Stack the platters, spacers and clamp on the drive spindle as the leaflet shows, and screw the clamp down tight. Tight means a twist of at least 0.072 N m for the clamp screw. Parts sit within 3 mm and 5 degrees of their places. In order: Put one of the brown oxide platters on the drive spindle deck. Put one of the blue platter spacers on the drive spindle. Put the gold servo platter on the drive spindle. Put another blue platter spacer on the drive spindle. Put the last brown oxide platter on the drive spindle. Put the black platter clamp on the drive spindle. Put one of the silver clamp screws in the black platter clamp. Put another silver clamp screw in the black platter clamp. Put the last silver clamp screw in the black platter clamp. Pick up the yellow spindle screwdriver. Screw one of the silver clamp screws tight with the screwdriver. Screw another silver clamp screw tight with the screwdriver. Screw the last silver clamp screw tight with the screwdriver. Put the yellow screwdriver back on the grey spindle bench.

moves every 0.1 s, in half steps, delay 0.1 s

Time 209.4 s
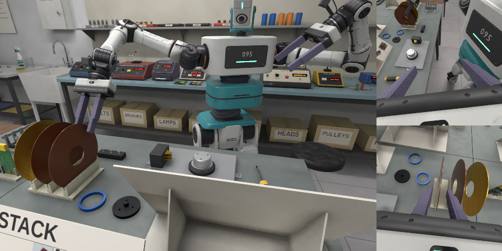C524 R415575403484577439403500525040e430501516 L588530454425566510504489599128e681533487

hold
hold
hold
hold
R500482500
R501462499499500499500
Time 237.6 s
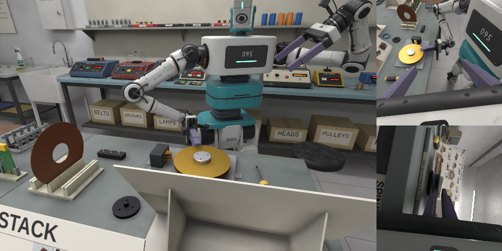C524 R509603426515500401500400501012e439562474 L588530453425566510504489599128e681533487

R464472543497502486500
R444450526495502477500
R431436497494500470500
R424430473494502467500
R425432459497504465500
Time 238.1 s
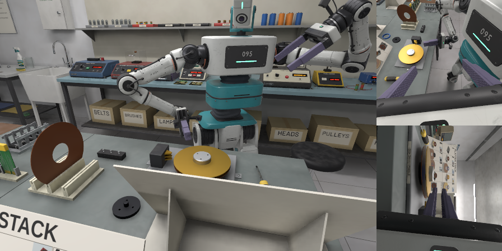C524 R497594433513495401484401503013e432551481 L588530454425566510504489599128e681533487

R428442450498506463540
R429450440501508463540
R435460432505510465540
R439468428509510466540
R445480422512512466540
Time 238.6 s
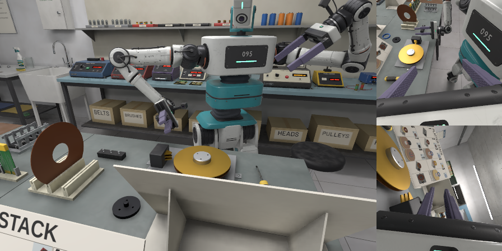C524 R477578418505492400452412505038e425527493 L588530454425566510504489599128e681533487

R451490420516512468540
R457500417518512469537
R461506416519512471500
R465514414523514472500
R469520416525514474500
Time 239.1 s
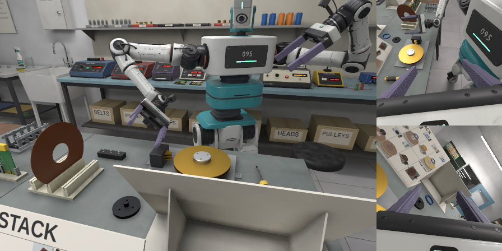C524 R464576395493506400428431500100e425521498 L588530454425566510504489599128e681533487

R474526417523512475500
R476530417523512475500
R478534419525514474500
R479536420525514474500
R482540423526512475500
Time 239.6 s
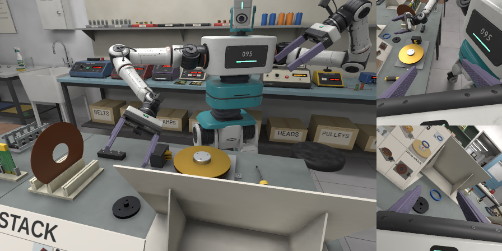C524 R456582372485531406413452498100e426528490 L588530454425566510504489599128e681533487

R482542426526512475500
R479544429523514475500
R476544432523514475500
R475544436523514475500
R473544440522514474500
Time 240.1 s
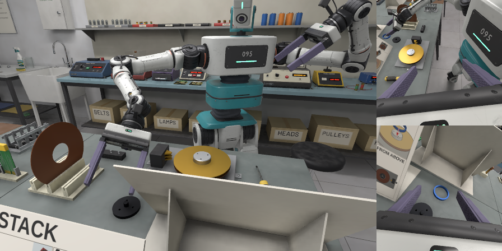C524 R449593352484554418403475502100e431537475 L588530454425566510504489599128e681533487

R470546446519516474500
R463548452518516475500
R467548462513512479500
R484544474506508489500
R496534484503504497500e522508476
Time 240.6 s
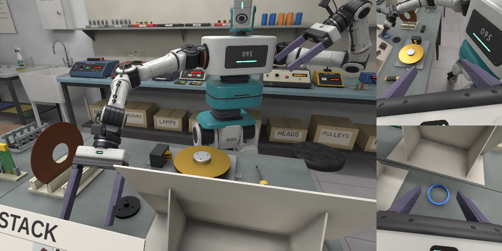C524 R439604338489570430401499514100e441544459 L588530453425566510504489599128e681533487

R500518494
hold
hold
hold
hold
hold
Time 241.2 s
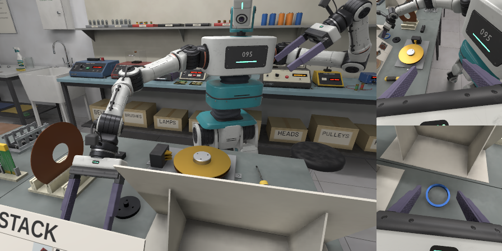C524 R438609336489571431401500516100e444545456 L588530454425566510504489599128e681533487

R503502500
hold
R501502499
hold
hold
R499512496
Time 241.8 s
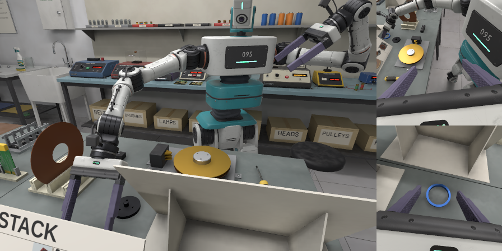C524 R439609336489571431401500516100e444545456 L588530454425566510504489599128e681533487

R499524493
R500526492
R497518491
R499512496
R499506499
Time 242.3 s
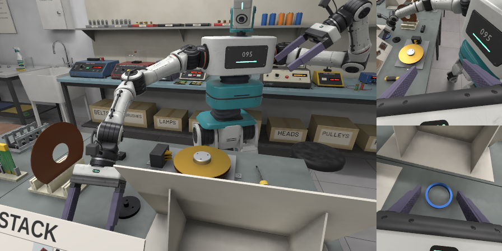C524 R438614334489571431401500516100e447547454 L588530454425566510504489599128e681533487

hold
hold
R501500499500500500460
hold
hold
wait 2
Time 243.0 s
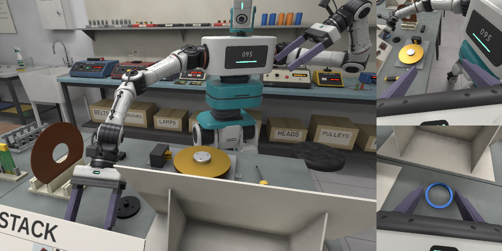C524 R438615334489571431401500516077e448548453 L588530454425566510504489599128e681533487

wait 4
R497500500
hold
hold
hold
R500482503
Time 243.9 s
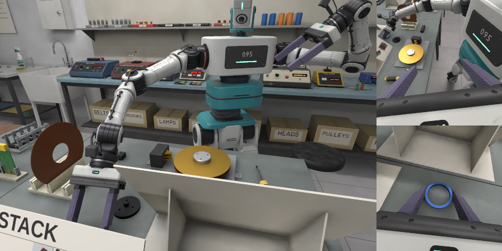C524 R438615334489571431401500516074e448548453 L588530454425566510504489599128e681533487

R507466507503500500500
R529460530511502497500
R551462556518504496500
R562468568520506498500
R569476572518508499500
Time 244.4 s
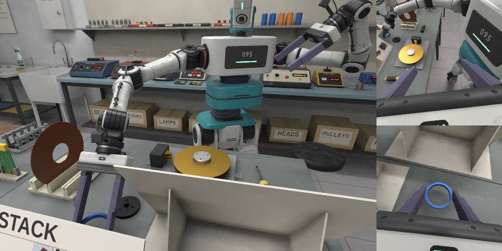C524 R444607341489576436402500517074e443543457 L588530453425566510504489599128e681533487

R573478571516508499500
R573478571511508497500
R575480570507510496500
R575480570504510499500
R575480570500508500500
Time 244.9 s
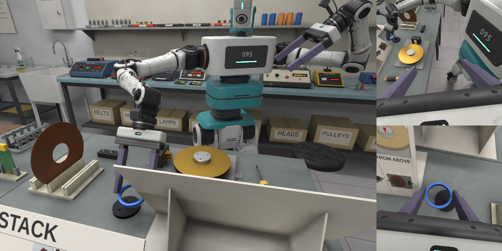C524 R464600360485583446403499525074e438539462 L588530454425566510504488599128e681533487

R575482570497506500500
R575486570496506501500e500492497
R573486568494506500500e506498492
R575488570493504501500e512508486
R573492571491504503500e516510479
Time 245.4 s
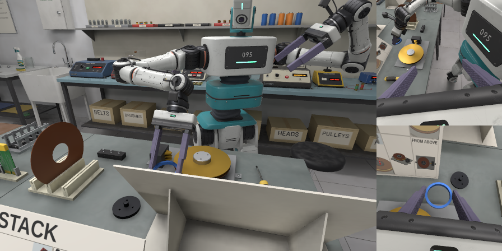C524 R484595379481581444405500531074e438538463 L588530454425566510504488599128e681533487

R573494571490502504500
R573498571490500504500
R571504568489500503500
R564510564491500503500
R546518545494500503500
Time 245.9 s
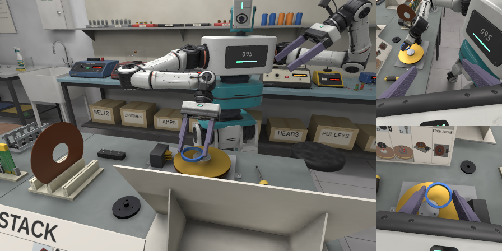C524 R504593399478574436406500533074e445543455 L588530454425566510504489599128e681533487

R524522522
R508514509
hold
R501502501500498500500
R500500500
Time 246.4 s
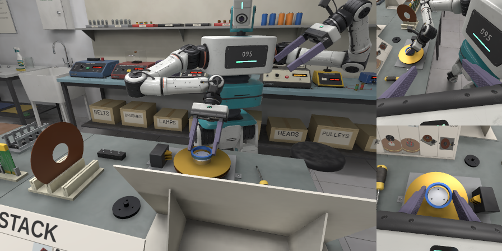C524 R511597405477572434406500533074e451548450 L588530454425566510504489599128e681533487

R500500500
R501502499
R501508499
R500512500
R500516500
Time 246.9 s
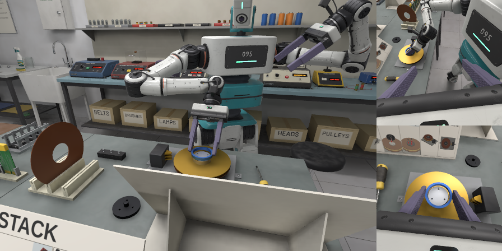C524 R511598405478572434405500532074e451548451 L588530454425566510504489599128e681533487

R500522500
R500526500
R500516500
hold
hold
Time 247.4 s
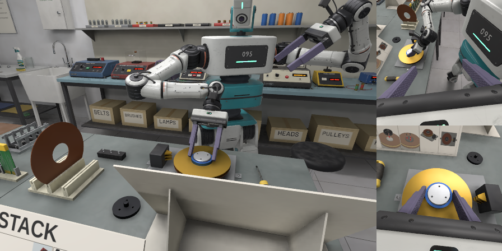C524 R511603405477571434405500532074e451550451 L588530454425566510504489599128e681533487

R500502500500500500516
hold
hold
hold
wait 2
R501498501
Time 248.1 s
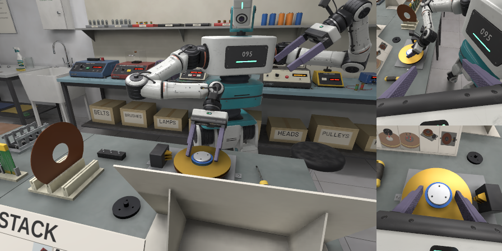C524 R511603405477571434405500532090e451550451 L588530454425566510504489599128e681533487

R501484504
R497466506501500499460
R472454497508502500460
R444452485518504502460
R421456484524508502460
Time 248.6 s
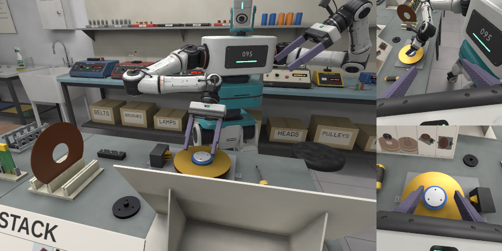C524 R507595405477574437406498533075e449547452 L588530454425566510504489599128e681533487

R405462491523514503476
R398466503514514503500
R399468513506510503500
R401468520503506503500
R401468520
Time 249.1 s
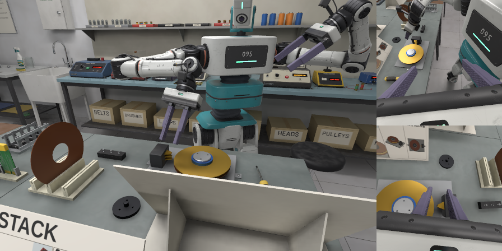C524 R480585405470582451409491541040e435535468 L588530454425566510504489599128e681533487

R402468519497500500500
R402470519494498500500
R402470519494496500500e480470621
R402470519494496500500e492476619
R403470518493494498500e502484615
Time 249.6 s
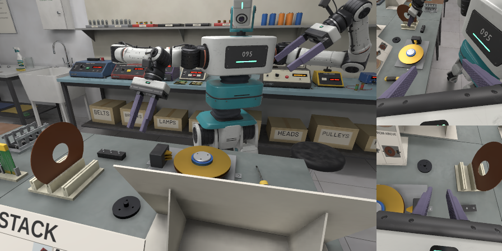C524 R453576411471580448409493540040e424525499 L588530454425565510504489599128e681533487

R402472516493494498500
R402474516494492497500
R401472515496490498500
R401472515493490498500e517500558
R402474513493490498500e513510546
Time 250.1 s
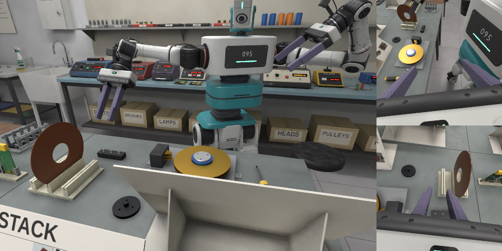C524 R425568415477578442406497533040e427521526 L588530454425566510504489599128e681533487

R402476510493490498500e509514533
R409482506493490498500e504514513
R438496496497492500500
R469510488499496501500
R488512490
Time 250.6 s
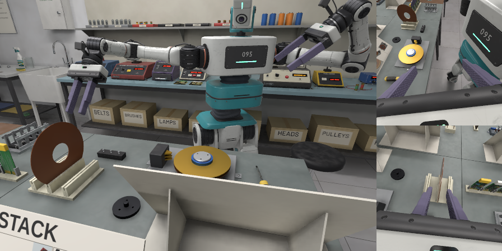C524 R403565416484575436403500525040e429524533 L588530454425566510504489599128e681533487

hold
hold
R503500500
R500502497
R497516486
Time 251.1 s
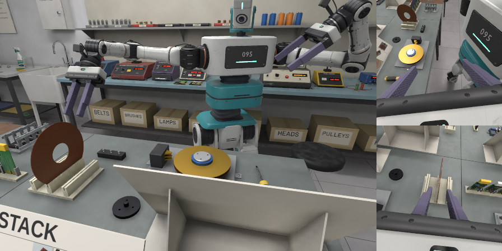C524 R403566415483575436403500525040e428525532 L588530454425566510504489599128e681533487

R495532474
R494538467
R492534469
R493524479
R496512490
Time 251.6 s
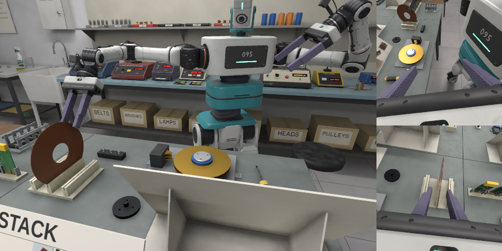C524 R401574408483575436403500525040e427525526 L588530453425566510504489599128e681533487

R499506496
hold
hold
R500498500500500500460
hold
hold
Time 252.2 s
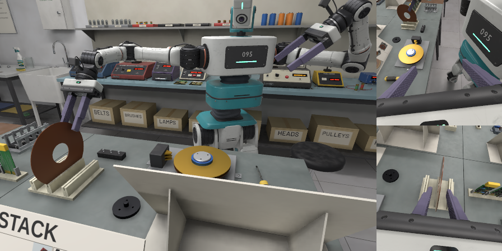C524 R401575407483575436403500525040e426525524 L588530454425566510504489599128e681533487

hold
hold
hold
hold
hold
R500482500
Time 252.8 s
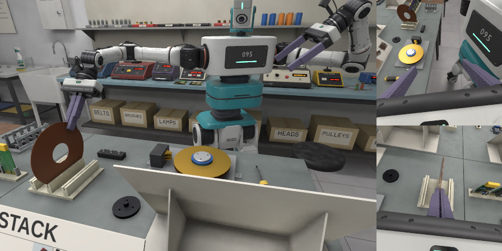C524 R401575407483575436403500525002e426525524 L588530454425566510504489599128e681533487

R503460500
R513438496498498507500
R530428491497496514500e500496500
R557448479494494522500e499500496
R579476469492494532500
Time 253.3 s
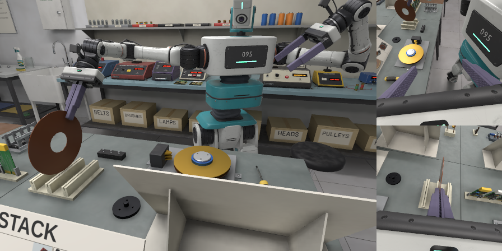C524 R404563406480574436403494524002e426524524 L588530454425566510504489599128e681533487

R589496462492492535500
R591502460491490534500
R590508458489488532500
R590512458489488532500
R589514460489488532500
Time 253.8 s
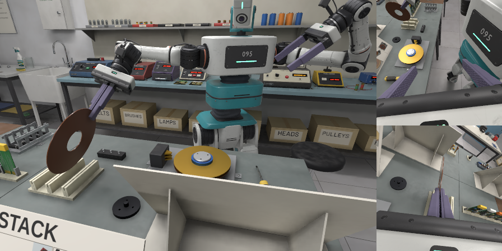C524 R428561396463559428408465519002e425522515 L588530454425566510504489599128e681533487

R587514461488486531500
R583516465487484529500
R580520471487482529500
R577522476488482531500
R575524483488480531500
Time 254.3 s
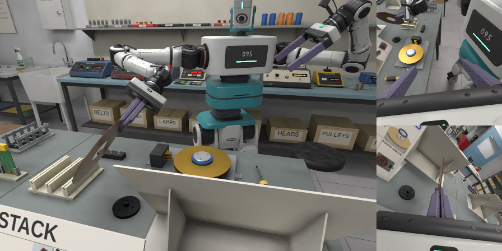C524 R451566386459537417420441513002e425527493 L588530454425566510504489599128e681533487

R572526495488478528500
R569526503488478528500
R568526513491478528500
R566528523491478528500
R563528531491478528500
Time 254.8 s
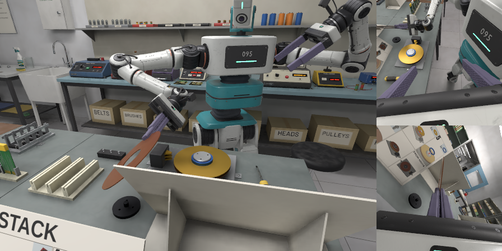C524 R471574385469517407438422506002e429536479 L588530453425566510504489599128e681533487

R560528540494478528500
R560528548494476528500e509518486
R561528555495476530500
R558526561495478530500
R558530569497478528500
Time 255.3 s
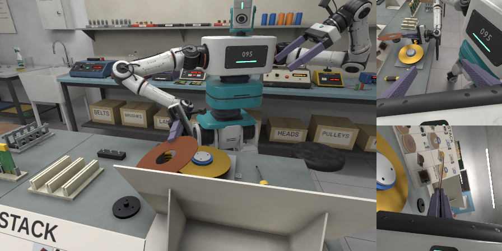C524 R489582397488505401462408500002e432542475 L588530453425566510504489599128e681533487

R558532575495478530500
R558532578495480530500
R556536579496482531500
R549540575497482528500
R533540552497488520500
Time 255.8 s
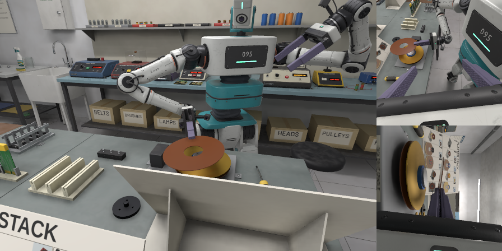C524 R505591419507501400490401498002e436553473 L588530453425566510504489599128e681533487

R516536523497494511500
R506522506
hold
hold
hold
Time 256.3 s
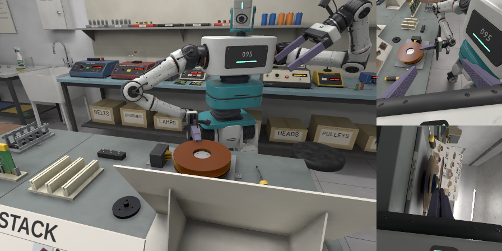C524 R509598426513500401500400500002e439560472 L588530453425566510504489599128e681533487

R500500500
hold
R500506500
R500512500
R500512500
R500508500
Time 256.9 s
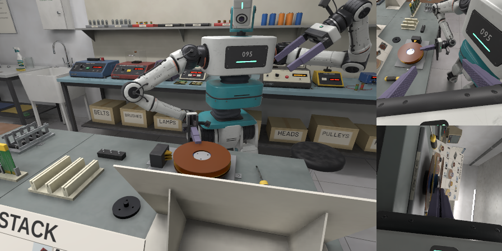C524 R509600426513500401500400500002e440561472 L588530453425566510504489599128e681533487

R500506500
R500506500499500501500
hold
hold
hold
R500496500
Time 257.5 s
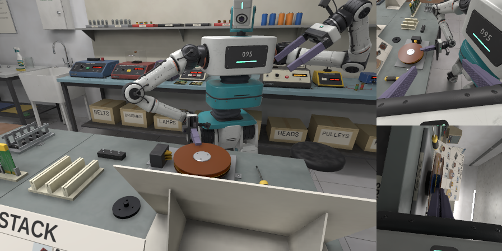C524 R509602426513500401500400500002e440562472 L588530454425566510504489599128e681533487

R500494500500500500514
R499494499500500500511
hold
R500498500
hold
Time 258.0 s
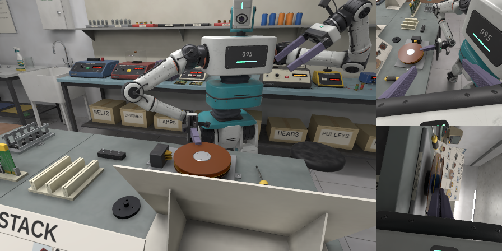C524 R509601426514501401500400499010e440561472 L588530454425566510504489599128e681533487

hold
R500504503
R498502518e498508513
R491502537501502499500e491510525
R465500550503504494500e481496535
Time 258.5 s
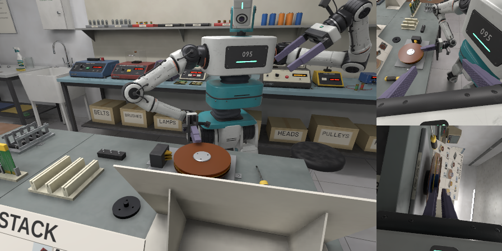C524 R509601428513499401500400501012e440562473 L588530453425566510504489599128e681533487

R435494551504508490500e468474545
R410488533507512485500e459444544
R396486510506514480500
R391484496505516479500
R390484489506518478500
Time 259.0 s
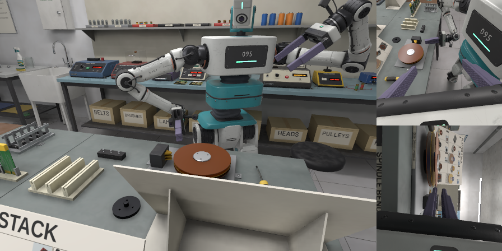C524 R487598436504503400486401496013e431551483 L588530454425566510504489599128e681533487

R391482482506520475500
R394484476508520473540
R402484469508522470540
R412484465506522469540
R423488463506520469540
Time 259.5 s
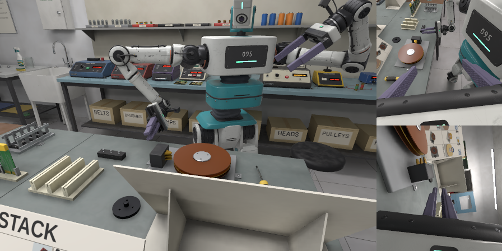C524 R458593430487511402460408495013e425526493 L588530454425566510504489599128e681533487

R434490460508520470540
R449490455508520470540e503460535
R459492451506520469540
R467496448506520469540
R477498447508520470540
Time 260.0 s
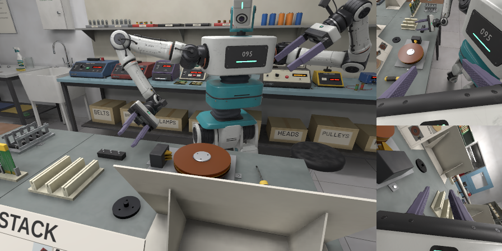C524 R443591417474523406434424500065e426512501 L588530454425566510504489599128e681533487

R489498445508520470526
R496500443508520470500
R504504441508520468500
R510504441508520468500
R517506440508518470500
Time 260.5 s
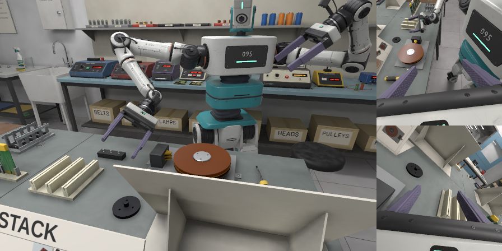C524 R441591401466539415416447510102e425515501 L588530454425566510504489599128e681533487

R521508438508518470500
R525512440509520469500
R528512440509520469500
R531514440511518471500
R532518441511518471500
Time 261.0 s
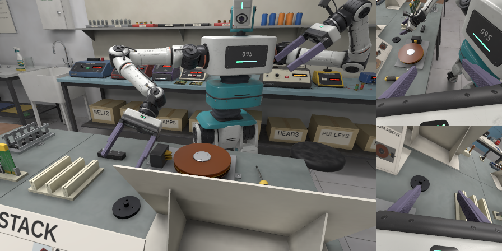C524 R448594384465556425407472523102e426527489 L588530454425566510504489599128e681533487

R531520443512518469500
R530524444512518469500
R525530448512518472500
R517538454512516475500
R506542466507510482500
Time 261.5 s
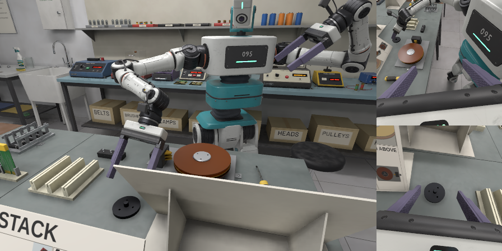C524 R456601368471573439407495538102e433540473 L588530454425566510504489599128e681533487

R498538480503506492500
R496522493
hold
hold
hold
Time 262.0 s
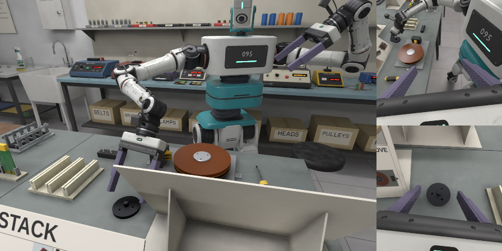C524 R456607364473577442409500541102e436544468 L588530454425566510504489599128e681533487

R497516494
R493532490
R495534489e506502492
R497526491e504500493
R497514494e503504497
